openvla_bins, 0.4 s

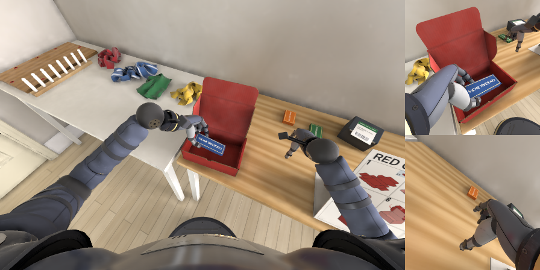R 372 43 648, 2 45 89, 45 -80 40, 62, tips 15 -6 124, 15 99 125, 7 44 74, -10 40 67, -21 40 59. L 0 17 572, 38 71 59, -54 69 -48, 24, tips 14 -19 124, 15 -72 125, 7 -45 63, -10 -43 56, -22 -42 51. Base. Head 0 55. Camera 1431, 0 -57 -82

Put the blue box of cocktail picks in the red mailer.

138 124 134 125 158 175 166 128 128 128 128 128 128 128 128 128 128 128 128 128 128 128 144 131 134 131 126 136 25 128 128 128 128 128 128 128 128 128 128 128 128 128 128 128 128 128 128 128 128
